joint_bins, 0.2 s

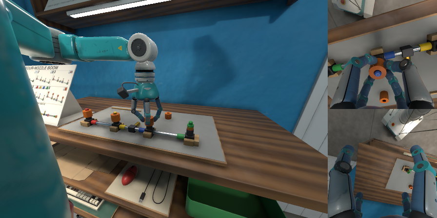R joints 123 34 -79 78 123 -98 -18, 418 -20 360, 0 0 -100, 0 100 0, 126, tips 0 -73 123, 72 0 123, 0 72 123, -72 0 123. L joints 37 83 -38 130 -96 89 -155, 335 364 78, 0 2 -100, -87 49 1, 23, tips 0 12 121, 22 0 123, 0 -25 124, -13 0 120. Torso joints 419. Base. Head 47 19. Camera 140 69 234, 64 69 -33, 73 -68 0

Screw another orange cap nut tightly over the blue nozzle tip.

128 128 128 128 128 128 128 255 128 128 128 128 128 128 128 128 128 128 128 128 129 127 128 127 128 128 128 18 127 133 130 147 134 142 126 105 147 121 133 132 128 128 128 128 128 128
